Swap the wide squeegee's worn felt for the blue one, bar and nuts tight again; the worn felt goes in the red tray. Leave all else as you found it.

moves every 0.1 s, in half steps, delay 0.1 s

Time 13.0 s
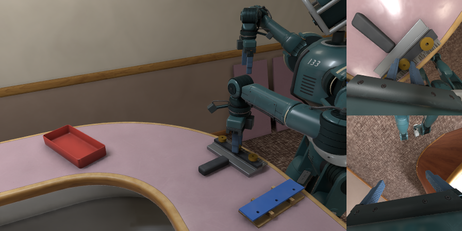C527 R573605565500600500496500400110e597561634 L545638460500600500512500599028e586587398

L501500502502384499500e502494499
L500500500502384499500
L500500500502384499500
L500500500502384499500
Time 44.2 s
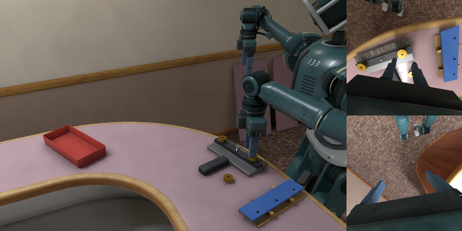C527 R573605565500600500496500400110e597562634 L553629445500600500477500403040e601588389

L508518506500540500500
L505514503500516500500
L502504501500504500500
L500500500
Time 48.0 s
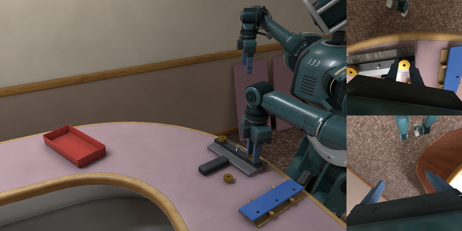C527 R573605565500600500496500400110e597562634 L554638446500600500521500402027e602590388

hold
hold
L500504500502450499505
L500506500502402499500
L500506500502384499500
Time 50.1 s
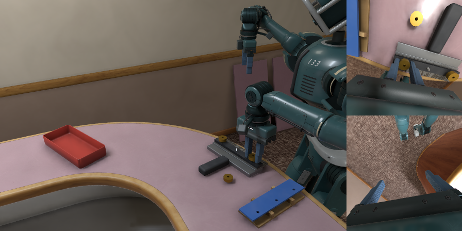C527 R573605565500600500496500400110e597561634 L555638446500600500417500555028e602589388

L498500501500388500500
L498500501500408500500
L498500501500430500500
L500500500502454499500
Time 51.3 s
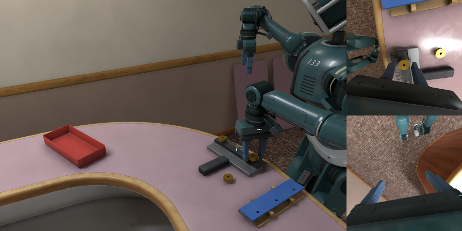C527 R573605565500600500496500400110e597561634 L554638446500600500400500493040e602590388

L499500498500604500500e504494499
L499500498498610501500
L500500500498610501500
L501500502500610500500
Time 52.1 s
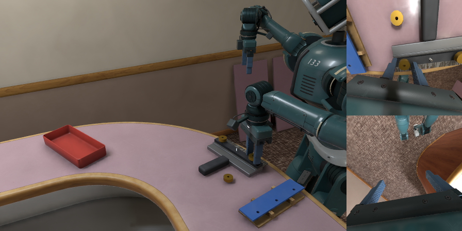C527 R573605565500600500496500400110e597561634 L554638446500600500510500600040e602590388

Re499500498 L500500500501610502500e502496499
L500500500501610502500
L500500500500610500500
L500500500500610500500
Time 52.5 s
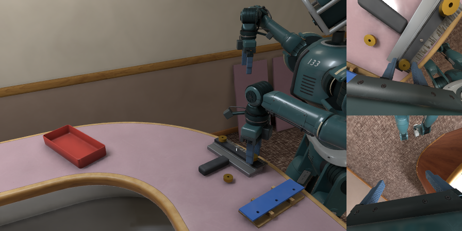C527 R573605565500600500496500400110e597561634 L554638446500600501574500567040e602590388

L500500500500610500500
L500500500498612501500e500496500
L500500500498612501500
L500500500500610500500
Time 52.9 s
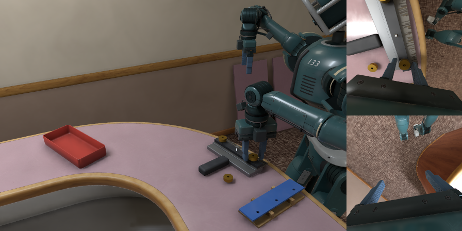C527 R573605565500600500496500400110e597561634 L554638446500600500598500478040e602590388

L500502500500610500500
L500500500500610500500
L500500500500610500500
L500500500500610500500e501494502
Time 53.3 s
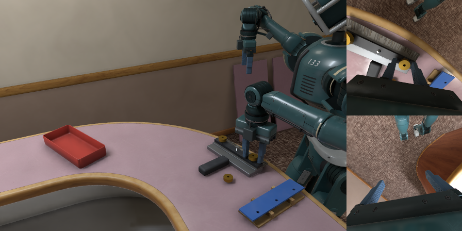C527 R573605565500600500496500400110e597561634 L554638446501600500549500413040e602591388

L500500500500608500500
L500500500500598500500
L500500500500580500484
L500500500500546500500
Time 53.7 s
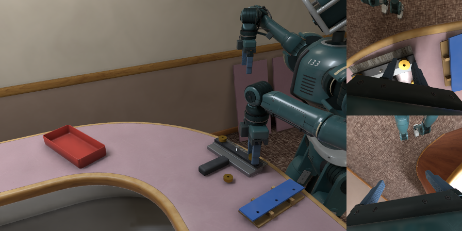C527 R573605565500600500496500400110e597561634 L554638446501600500479500402035e602591388

L500500500
hold
hold
L500500500501500502496
hold
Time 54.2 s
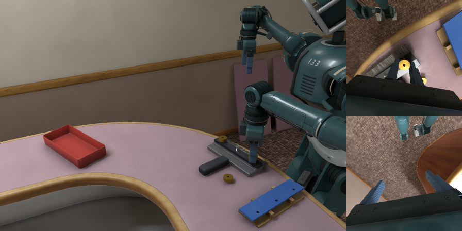C527 R573605565500600500496500400110e597561634 L554638446500600500472501404027e602591388

hold
L500500500500450500500
L500500500499400498500
L500500500499384498500
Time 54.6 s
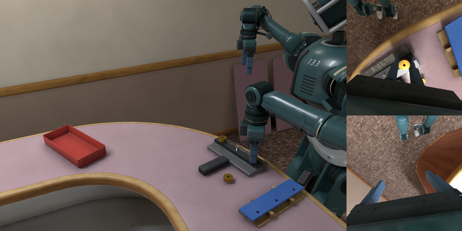C527 R573605565500600500496500400110e597561634 L554638446500600500498500400027e602591388

L500500500500384500500e501494502
L500500500500384500500
L500500500500382500500
L500500500500382500500
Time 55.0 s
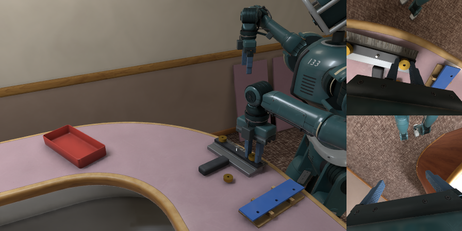C527 R573605565500600500496500400110e597561634 L554638446501600500576500435027e602590388

L501500502502382499500
L499500502502382499500
L499500502500382500500e502494499
L498500501500384500500
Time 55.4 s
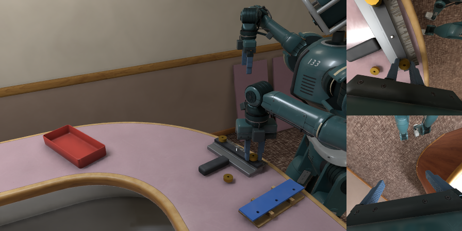C527 R573605565500600500496500400110e597562634 L555638446500600500595500530027e602590388

L498500501500382500500
L498500501500382500500
L498500501500382500500
L498500501502382499500e501492502
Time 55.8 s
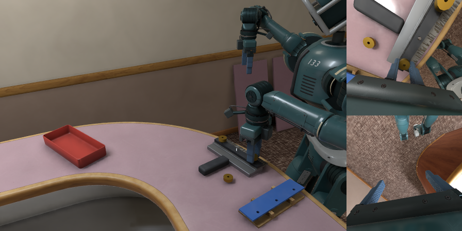C527 R573605565500600500496500400110e597562634 L555638446500600500536500593027e602590388

L498500501502382499500
L498500501500382500500
L498500501500384500500
L498500501500384500500
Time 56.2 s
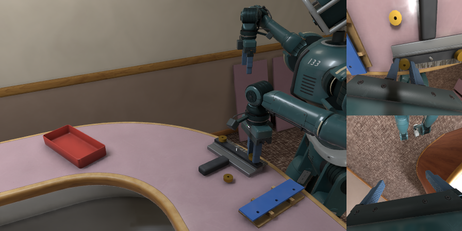C527 R573605565500600500496500400110e597561634 L555638446500600500450500587027e602590388

L498500501500382500500
L498500499502382499500
L498500499502386499500e504496499
L498500499500406500500
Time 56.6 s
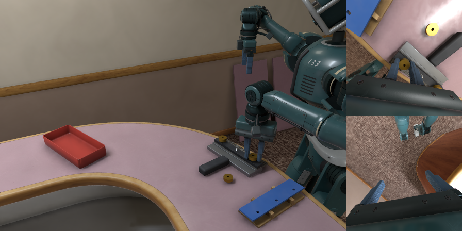C527 R573605565500600500496500400110e597562634 L554638446500600500404500526027e602589388

L500500500500430500500
L500500500500454500500
L500500500500472500513
L500500500500486500500
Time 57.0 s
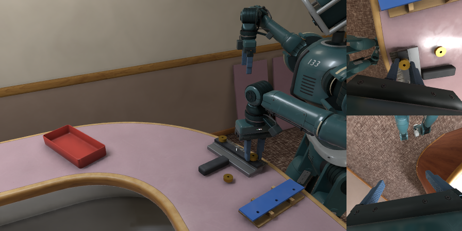C527 R573605565500600500496500400110e597562634 L554638446500600500402500479027e602589388

hold
hold
L500500500500506500500
L500500500500534500500
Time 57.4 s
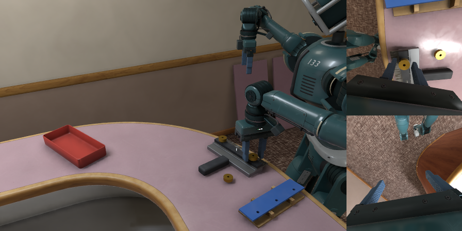C527 R573605565500600500496500400110e597562634 L554638446500600500403500477040e602589388

L500500500500564500500
L500500500500588500500
L500500500498604501500e500496500
L500500500498610501500
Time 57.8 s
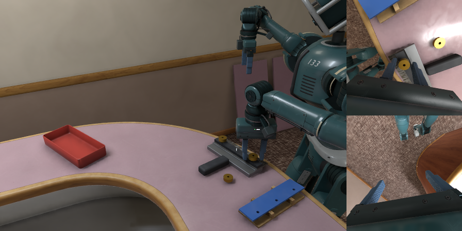C527 R573605565500600500496500400110e597561634 L554638446500600500404500529040e602589388

L500500500500612500500
L500502500500610500500
L500500500501610502500
L500500500500610500500
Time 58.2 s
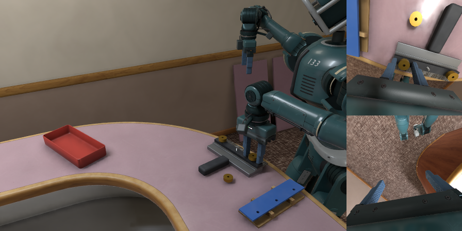C527 R573605565500600500496500400110e597561634 L554638446500600500468500595040e602590388

L500500500500612500500e502498499
L500500500500612500500
L500500500500610500500
L500500500500610500500
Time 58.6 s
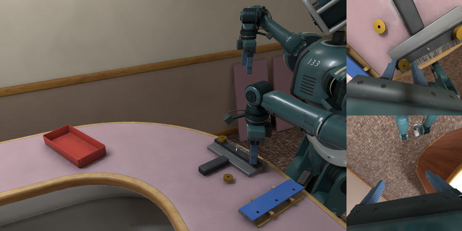C527 R573605565500600500496500400110e597561634 L554638446500600500540499592040e602590388

L500500500501610502500e502494501
L500500500501610502500
L500498500500610500500
L500500500498610501500
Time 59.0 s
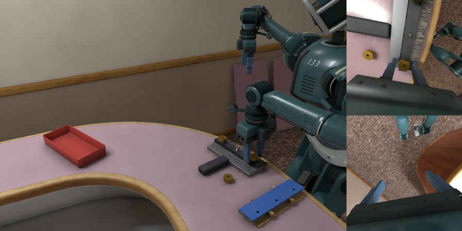C527 R573605565500600500496500400110e597561634 L554638446500600501598499521040e602590388

L500500500498612501500
L500500500500612500500
L500500500500610500500
L500500500500610500500
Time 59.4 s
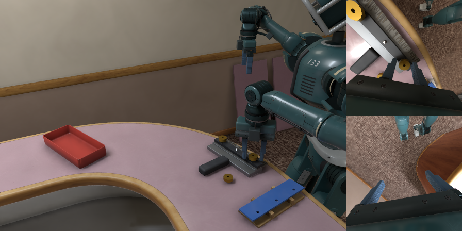C527 R573605565500600500496500400110e597561634 L554638446500600500586500449040e602591388

L500500500500610500500e501494502
L500500500500610500500
L500500500500608500500
L500500500500598500500
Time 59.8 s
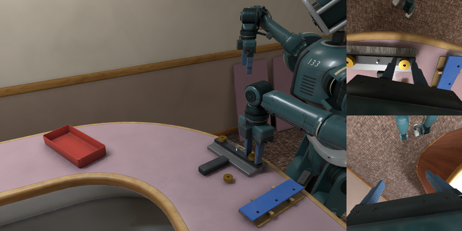C527 R573605565500600500496500400110e597562634 L554638446501600500510500401040e602590388

L500500500500580500484
L500500500500546500500
hold
hold
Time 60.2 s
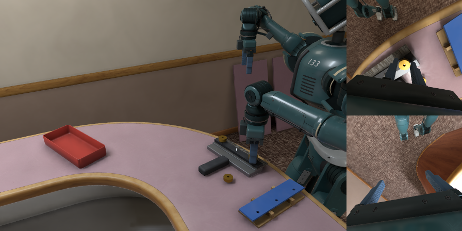C527 R573605565500600500496500400110e597562634 L554638446501600500472501404028e602591388

hold
L500500500500500500495
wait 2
L500500500500450500500
L500500500500400500500
L500500500500384500500e504494499
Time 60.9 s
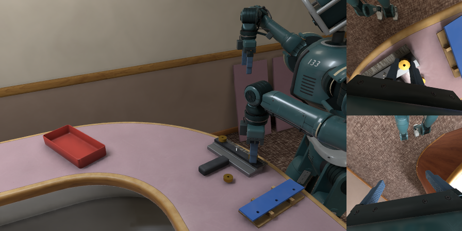C527 R573605565500600500496500400110e597562634 L554638446501600500498500400028e602591388

L500500500500384500500
L500500500500382500500
L500500500500382500500
L500500500500382500500
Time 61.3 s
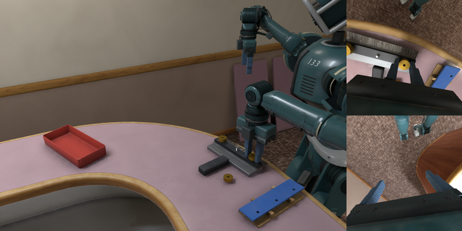C527 R573605565500600500496500400110e597561634 L554637446500600500583500445028e602590388

L500500500502382499500
L500500500502382499500e502494501
L498500501500382500500
L498500501500384500500
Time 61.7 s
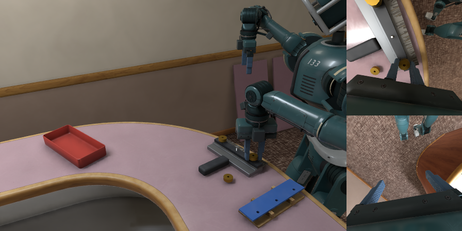C527 R573605565500600500496500400110e597562634 L554637446500600500595500531028e602590388

L498500501500384500500
L498500501502382499500
L498500501502382499500e504492499
L498500501500382500500
